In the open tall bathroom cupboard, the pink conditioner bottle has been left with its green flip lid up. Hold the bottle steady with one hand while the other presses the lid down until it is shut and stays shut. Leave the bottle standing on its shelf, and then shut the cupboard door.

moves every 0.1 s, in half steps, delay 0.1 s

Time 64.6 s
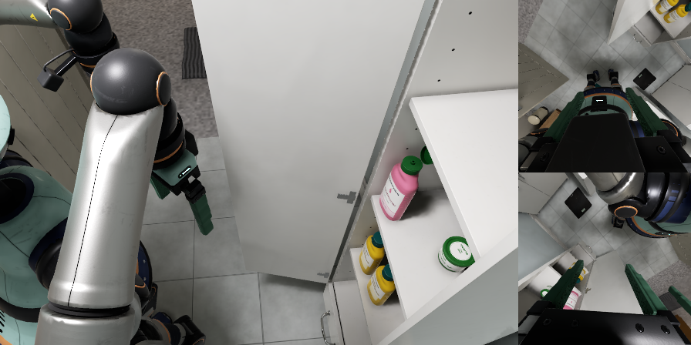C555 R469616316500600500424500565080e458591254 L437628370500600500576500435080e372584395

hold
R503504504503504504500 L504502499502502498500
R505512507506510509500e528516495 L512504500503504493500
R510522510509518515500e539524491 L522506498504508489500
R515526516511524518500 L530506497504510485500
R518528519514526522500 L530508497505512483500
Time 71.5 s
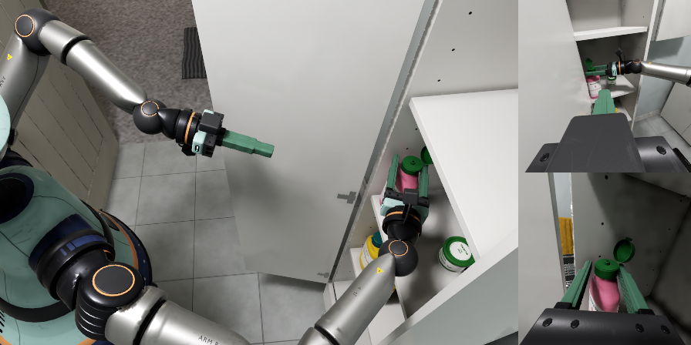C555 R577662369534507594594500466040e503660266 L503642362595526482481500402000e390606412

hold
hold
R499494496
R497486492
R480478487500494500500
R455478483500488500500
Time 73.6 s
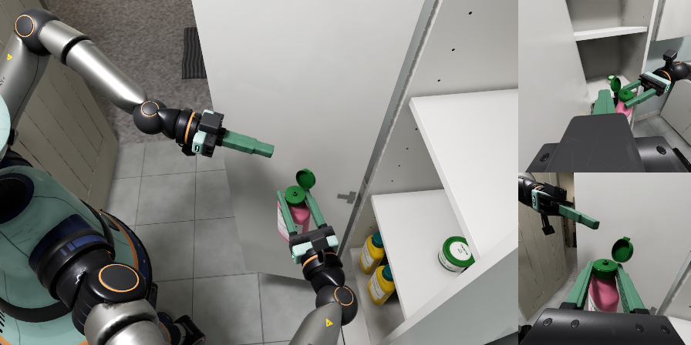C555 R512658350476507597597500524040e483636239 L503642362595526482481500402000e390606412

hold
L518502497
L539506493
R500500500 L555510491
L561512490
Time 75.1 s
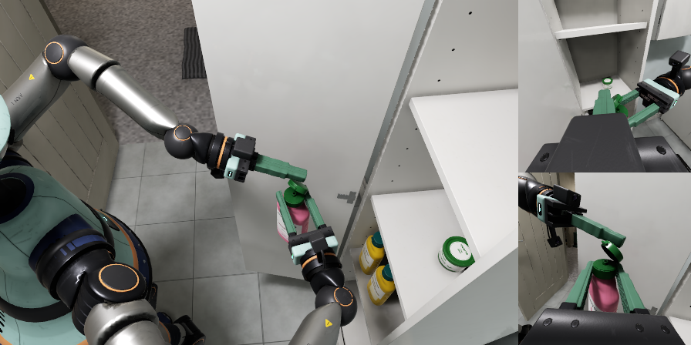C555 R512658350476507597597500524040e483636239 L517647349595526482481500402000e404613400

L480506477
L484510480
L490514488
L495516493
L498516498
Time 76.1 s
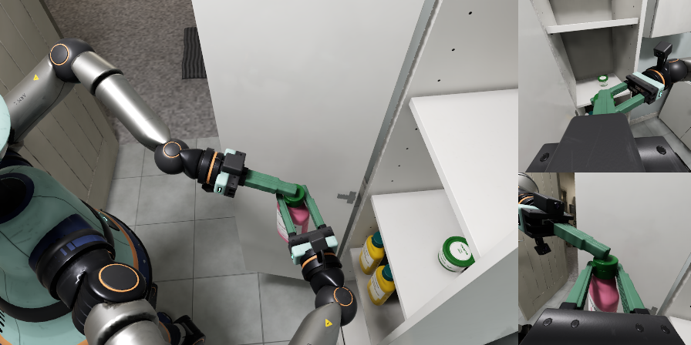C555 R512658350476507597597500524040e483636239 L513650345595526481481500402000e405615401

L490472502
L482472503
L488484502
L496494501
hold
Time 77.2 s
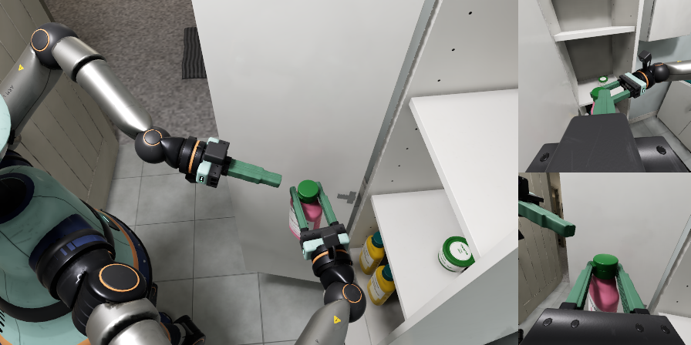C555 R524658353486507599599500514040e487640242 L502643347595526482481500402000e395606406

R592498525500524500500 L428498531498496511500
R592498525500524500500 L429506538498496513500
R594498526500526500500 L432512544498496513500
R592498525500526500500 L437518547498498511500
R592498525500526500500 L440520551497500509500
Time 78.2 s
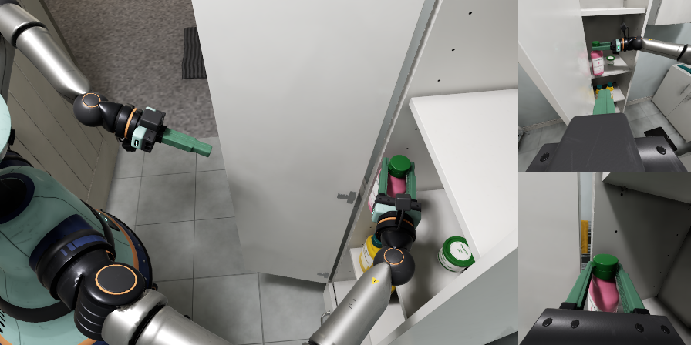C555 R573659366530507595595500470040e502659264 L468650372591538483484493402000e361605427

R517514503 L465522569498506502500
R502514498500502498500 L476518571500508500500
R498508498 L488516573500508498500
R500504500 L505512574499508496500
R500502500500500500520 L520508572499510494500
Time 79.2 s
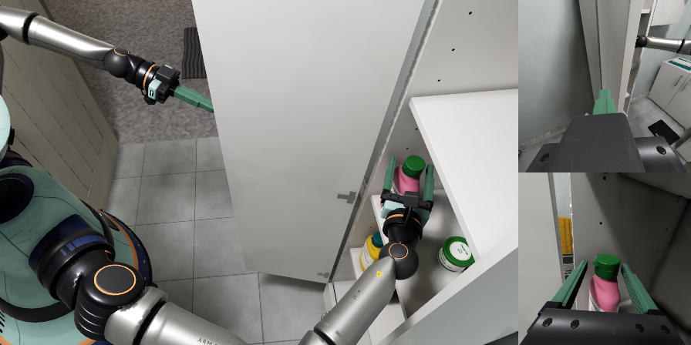C555 R577662367534507594594500466064e502661265 L473654407588531465465494407000e355612433

R487498462 L563472475502516487500
R480496445 L551476465502516487500
R473496436498502502500 L539486467500512490500
R464500441491510506500 L521496482499506494500
R457504449483518507500
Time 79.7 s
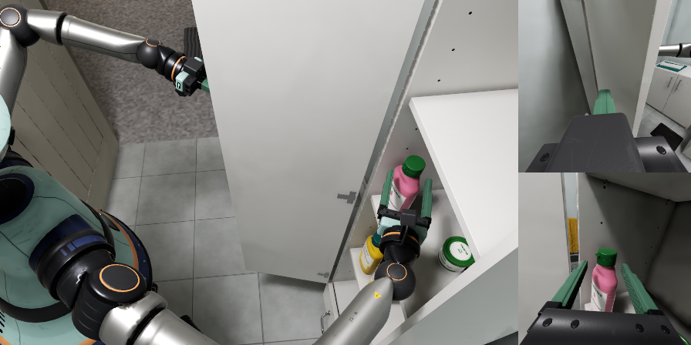C555 R572661355536509593593500464064e495651251 L487649402585523453452500412000e368616433

R448508458481522509500
R442508467482522511496
R435508475480522512500
R430502480480520512491
R437500487483516509500
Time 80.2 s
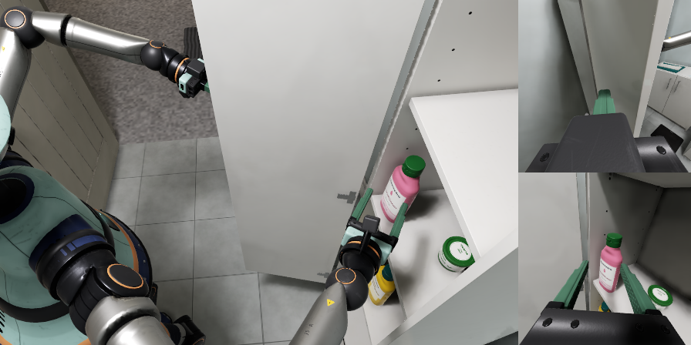C555 R556663345553529580583500445056e482623243 L488649401585522453452500412000e368617433

R452500490487512508500 L500500500
R473500495493508505500
hold
R500500500
hold
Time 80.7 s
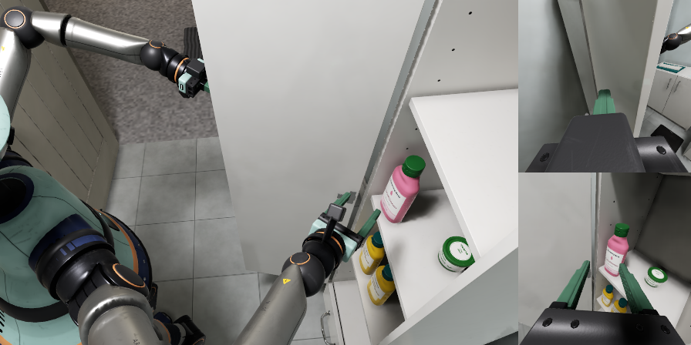C555 R547663343558538572578499438055e477611246 L488649401585522453452500412000e368617433

R496498499500500500493
R477492496494506503500
R460484493489510508485
R462484494491508506500
R477488496494506503500
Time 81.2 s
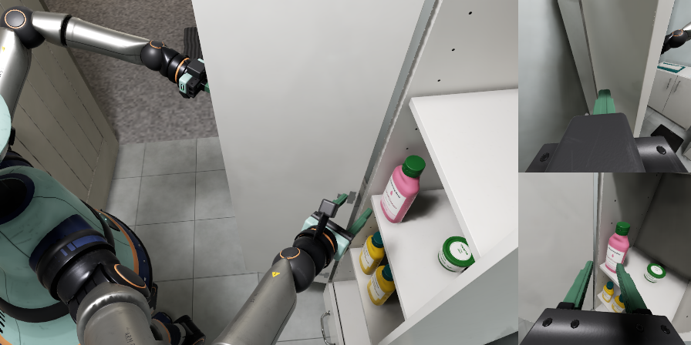C555 R542661342559543568576499435036e470600250 L487649401585522453452500412000e368616433

R487490494495504505500
R487488496495504505500
R483486497496504503500
R485488496496504503500e477482508
R487488496496504503500e477482508
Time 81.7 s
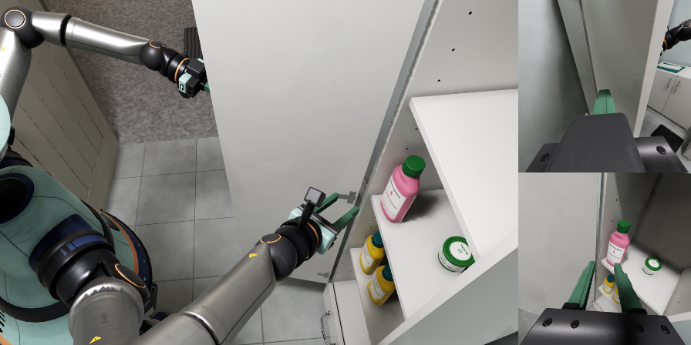C555 R537658341561548563573498431036e463592255 L487649402585522453452500412000e368616433

R487486496496504503500e475484508
R489484498496504501500e481494497
R487484496496504501500e487506484
R485484493494506503488e486510478 L501500496
R480480487493506505500e480508477 L501500492
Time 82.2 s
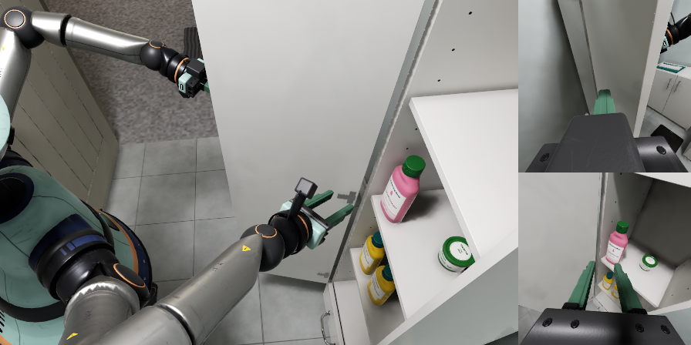C555 R534654340563551558569497428036e458592253 L488649401585522453452500412000e368617433

R473476486493506507500e472504480 L500500490
R473474486493506507500e472504480 L500500488
R475474486491506506500e478510479 L500500488
R473472482491506506487e485520472 L502500486
R453462465488510510500e486538452 L500500467500500498500
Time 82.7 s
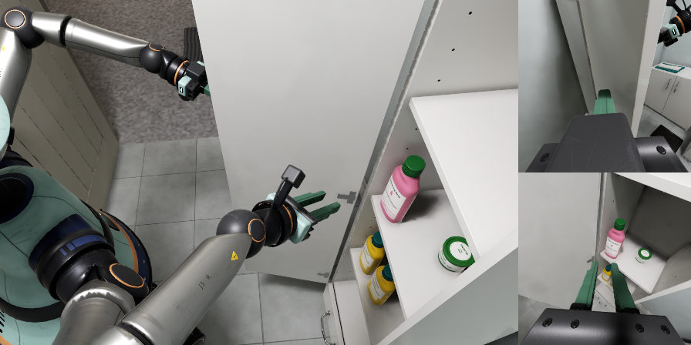C555 R526647336563559550565495424020e451594246 L488649398585522453452500412000e368617433

R434454446484512515485e488554441 L497500448502502498500
R420456435482510515500e492562442 L497500438502502498500
R417464431482508515500e500562451 L499500423499504496500
R417476429482506515500e507560460 L504500418499504494500
R415482431484504513500e515560467 L507500413501504494500
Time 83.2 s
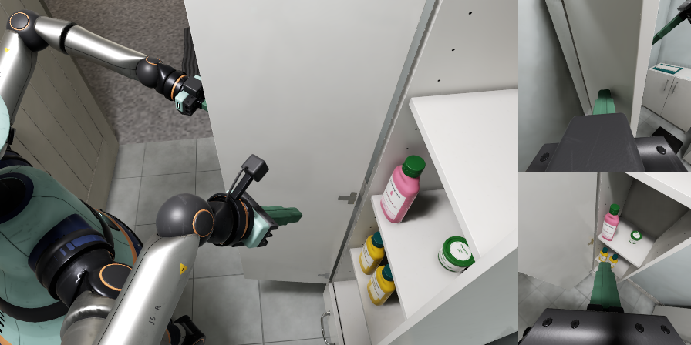C555 R507637320558573536560491421000e450611232 L488649383585520452451501413000e372623434

R429488439488502510500e523552478 L513500409501504494500
R445492451490502510500e514534485 L520500403499504494500
R471498473 L530500404499504494500e568558480
L537500408501504494500e572552469
L544500415501504494500e572544459
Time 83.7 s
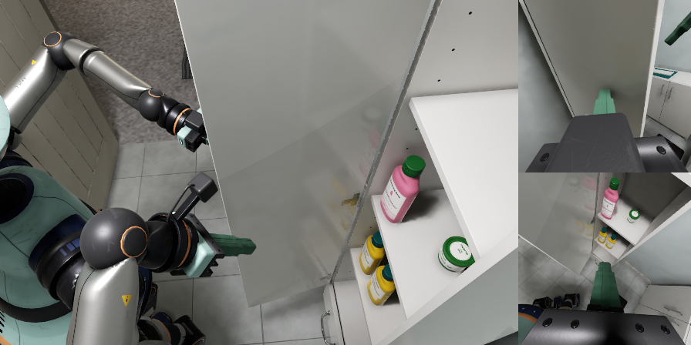C555 R492634308553580529560489421000e452619228 L493649357584515449448504415000e388636430

L551500418499504494500e571540451
L556500421499504494500e571538441
L559500431501502494500e562528439
L562500437499502494500e556518436
L563500442499502494500e553506430
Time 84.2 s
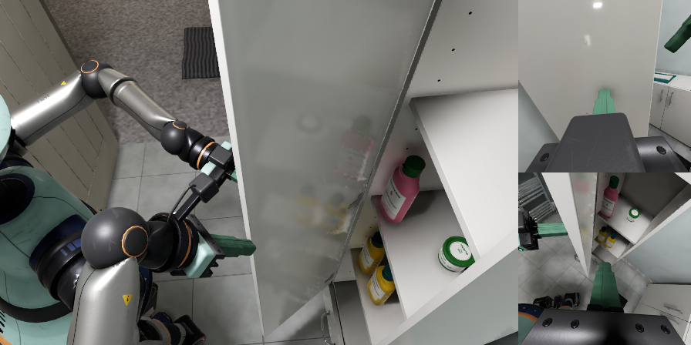C555 R492634308553580528560489421000e452618228 L508649336583511446445508417000e407644414

L563502451499504496500e541498434
R504498501 L560500459501504496500e537490433
R518488509502502498500 L548498471501502496500e527490445
R537476516503506493500 L532500484499500496500e516492463
R559468522503510491500e526468524 L503498506e500504500
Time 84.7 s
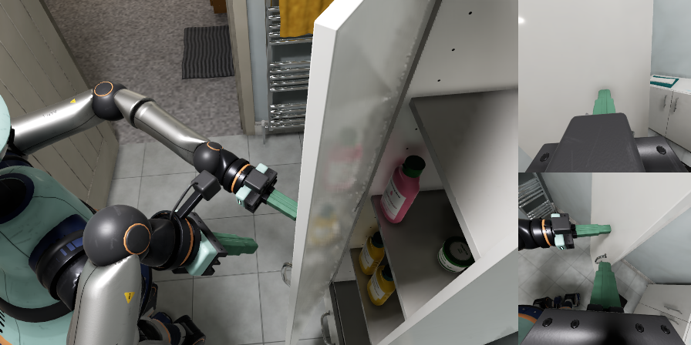C555 R495633310554579528559489420000e453616230 L523649325582508443443510418000e415642398

R571466526504512489500e541472527 L475498521500500500510e486514535
R574482520505508491500 L455496534500500500507
R570500506503504495500 L442494540500500500523
R566510495 L431492544
R565514491 L427490547500500500539
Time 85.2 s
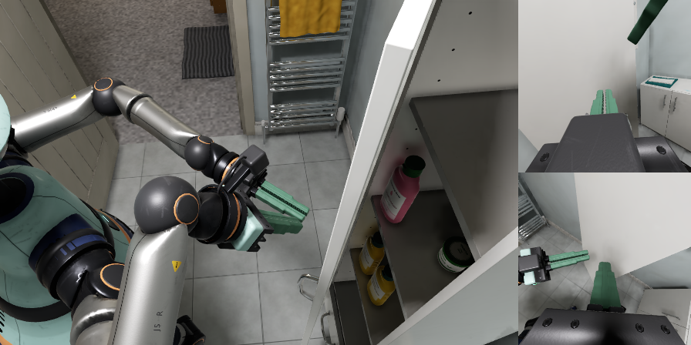C555 R514628314561575526552488416000e463613235 L513648332582507444443510418012e407647413

R574512481 L426488551
R578506470498502500500 L428488551500502500540
R588502467e521510506 L427490549500502500533
R593504472 L431490548500500500537
R586502479 L440490541
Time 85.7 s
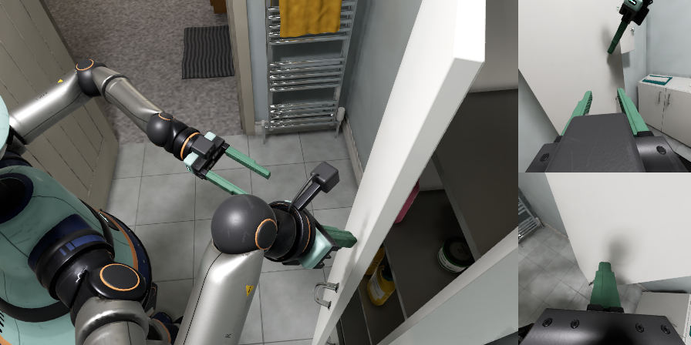C555 R535630307560576526552488415000e470618236 L493645346583507444444510418057e390647430

R579500484498502498500 L451492531
R569500490 L472496517
R558500496
R546500498
R538500499500500500500
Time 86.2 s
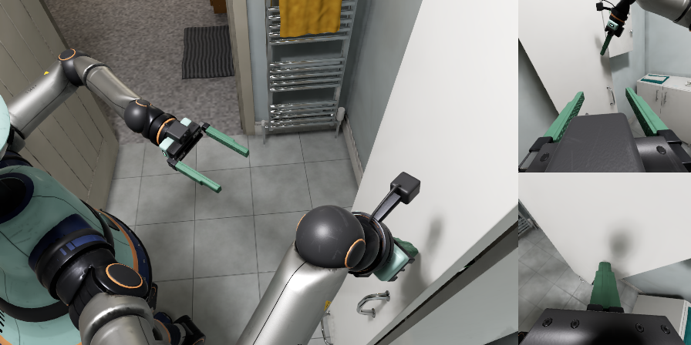C555 R554630305560576525551487415000e477618242 L484643351583507444444510418080e384646434

R531498501
R523500502
R512500500
hold
R504498499
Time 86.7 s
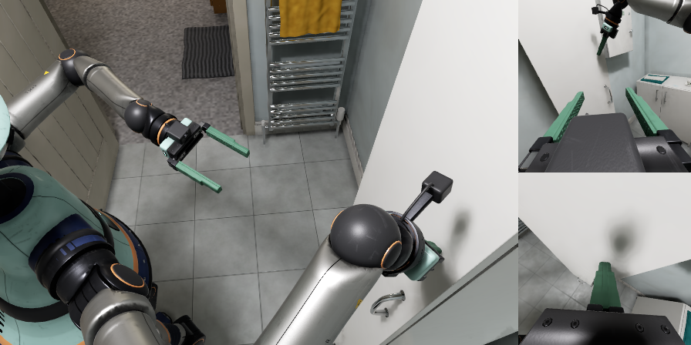C555 R560630305560576525552487415000e479617244 L484643351583507444444510418080e384646434

hold
R504498499500502498500
hold
hold
L502500502
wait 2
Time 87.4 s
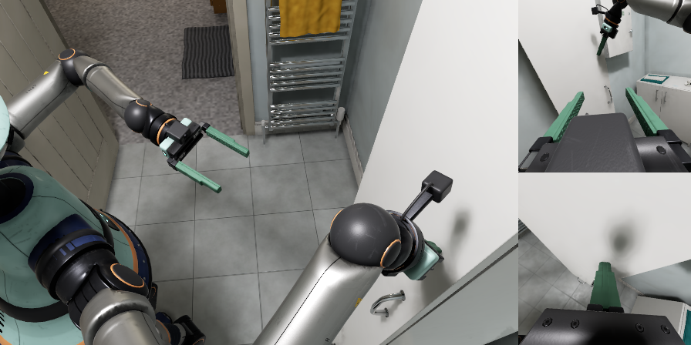C555 R560630305560576524551487415000e479616244 L484643352583507444444510418080e384646434

L502502500
hold
R496496499
R481490495
R462486494500500500540
R450480492e475496482
R446480491500500500540e470496481
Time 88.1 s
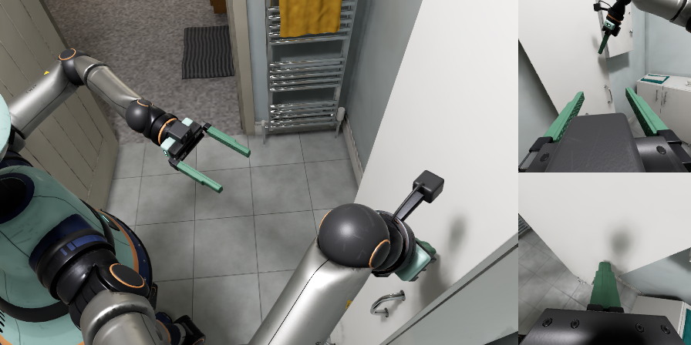C555 R554628304561576525551487415005e476616241 L485643352582507444443510418080e384646434

R446480491500500500540
R461486495500500502540
R481494497500500502540
R496500501500500500540
R500502500500500500535
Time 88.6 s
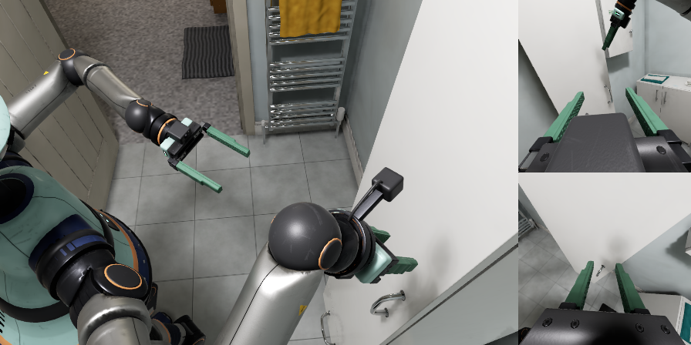C555 R544624302561576525551487415050e472616238 L485643352583507444443510418080e384646434

hold
hold
hold
hold
hold
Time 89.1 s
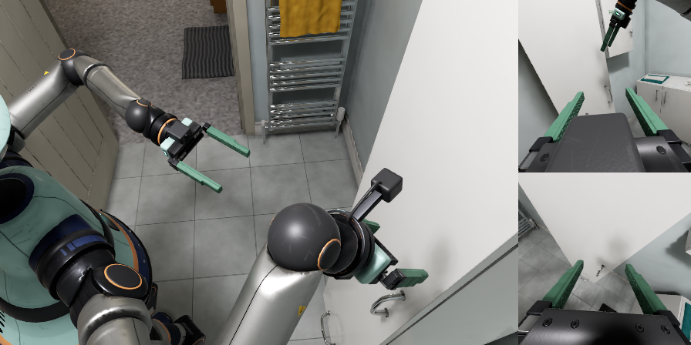C555 R544624302561576525551487415080e472616238 L485643352583507444444510418080e384646434

hold
hold
hold
hold
hold
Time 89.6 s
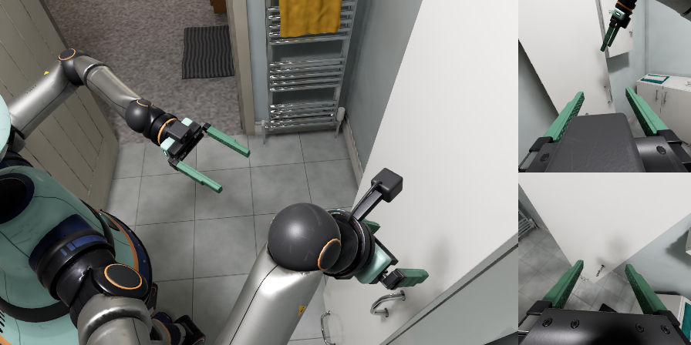C555 R544624302561576525551487415080e472616238 L485643352583507444444510418080e384646434

hold
hold
hold
hold
hold
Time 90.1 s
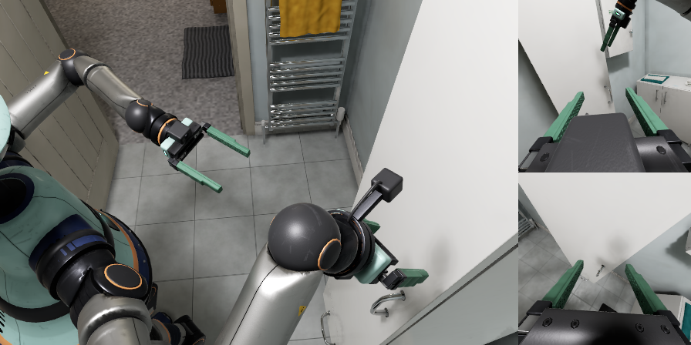C555 R544624302561576525551487415080e472616238 L485643352583507444444510418080e384646434

done
